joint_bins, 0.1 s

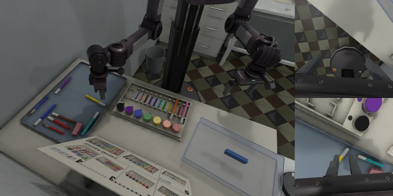R joints 0 4 38 98 38 -94 14, 354 -526 74, 10 -10 -99, 99 1 10, 24. L joints 1 -6 -12 103 -22 -106 33, 434 95 98, 0 0 -100, 0 -100 0, 110. Torso joints 829. Base. Camera 813 -396 670, -57 10 -82, 14 99 2

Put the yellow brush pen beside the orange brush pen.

134 140 128 111 139 121 150 55 128 128 128 128 128 128 128 255 128 128 128 128
